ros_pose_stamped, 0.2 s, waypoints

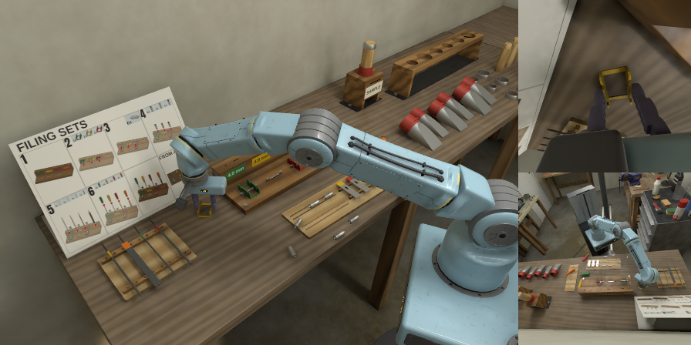R 745 63 25, 0 0 -100, -94 -33 0, 34. Camera 260 765 819, 31 -71 -63, -92 -39 -1
pose: {position: {x: 0.7448, y: 0.0635, z: 0.0248}, orientation: {x: 0.816, y: -0.578, z: 0.000, w: 0.002}}
gripper: {position: 0.0344}

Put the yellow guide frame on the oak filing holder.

pose: {position: {x: 0.7448, y: 0.0635, z: 0.0418}, orientation: {x: 0.816, y: -0.578, z: 0.000, w: 0.002}}
gripper: {position: 0.0000}
